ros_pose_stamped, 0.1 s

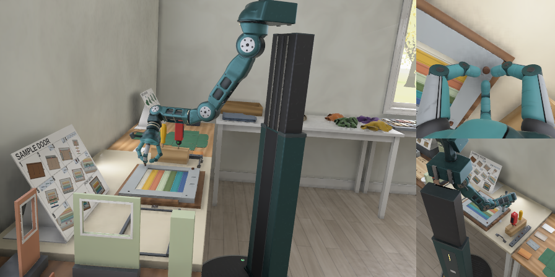R 475 -188 850, 16 6 -98, -33 -94 -11, 24, tips 0 -19 136, 17 10 137, -19 11 138. Base. Camera 731 1417 1379, -32 -92 -24, -95 31 7
pose: {position: {x: 0.4754, y: -0.1876, z: 0.8497}, orientation: {x: -0.981, y: 0.173, z: -0.076, w: 0.043}}
gripper: {position: 0.0239}
thumb: {thumb_x: 0.0000, thumb_y: -0.0194, thumb_z: 0.1364}
index: {index_x: 0.0170, index_y: 0.0098, index_z: 0.1369}
middle: {middle_x: -0.0188, middle_y: 0.0108, middle_z: 0.1378}
base: {forward: 0.0000, left: 0.0000, turn_left: 0.000}

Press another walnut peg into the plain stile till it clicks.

pose: {position: {x: 0.4781, y: -0.1875, z: 0.8555}, orientation: {x: -0.984, y: 0.174, z: -0.026, w: 0.016}}
gripper: {position: 0.0137}
thumb: {thumb_x: 0.0000, thumb_y: -0.0157, thumb_z: 0.1364}
index: {index_x: 0.0124, index_y: 0.0071, index_z: 0.1369}
middle: {middle_x: -0.0134, middle_y: 0.0078, middle_z: 0.1367}
